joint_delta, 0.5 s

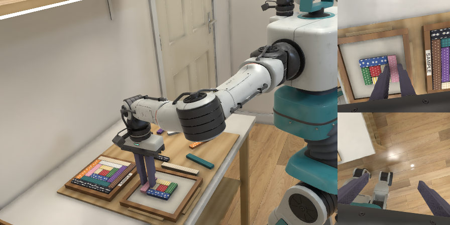R joints 115 54 -88 129 -65 98 -103, 316 -197 251, 0 0 -100, 0 -100 0, 128. L joints 91 107 -105 112 84 -77 120, 270 535 43, 0 0 -100, 91 42 0, 21. Torso joints 354. Camera -473 916 669, 75 -50 -43, -59 -80 -11

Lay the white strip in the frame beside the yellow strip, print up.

L501502507502502493500515
